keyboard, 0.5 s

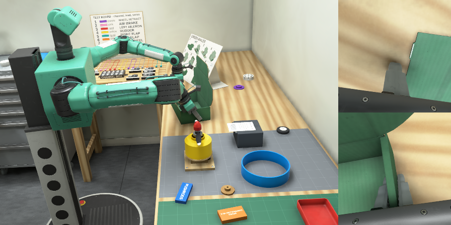R 93 785 1517, 52 85 10, 19 0 -98, 12. L 0 797 1914, 0 100 0, 20 0 -98, 0. Base. Camera 809, -3 44 90, 100 7 0

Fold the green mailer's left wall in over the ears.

L> d3 s10
